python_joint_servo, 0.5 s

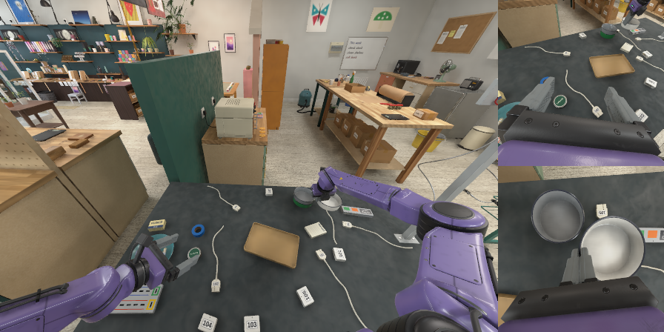R joints 92 72 68 79 59 67 14, 561 -554 122, 27 -23 -94, -33 -94 13, 5. L joints 121 60 38 135 9 16 68, 452 77 230, 49 -69 -53, -84 -53 -9, 94. Torso joints 781. Base. Camera 133 -29 752, 76 -27 -59, -34 -94 0
right.servo_j([1.599, 1.252, 1.189, 1.379, 1.025, 1.164, 0.248])
right.gripper.move(0.005)
left.servo_j([2.110, 1.041, 0.664, 2.357, 0.159, 0.282, 1.183])
left.gripper.move(0.094)
torso.move(0.781)
base.move(0.000, 0.000, 0.000)

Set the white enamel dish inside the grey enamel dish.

right.servo_j([1.555, 1.162, 1.225, 1.251, 1.077, 1.128, 0.161])
right.gripper.move(0.000)
left.servo_j([2.101, 1.042, 0.668, 2.354, 0.154, 0.281, 1.184])
torso.move(0.783)
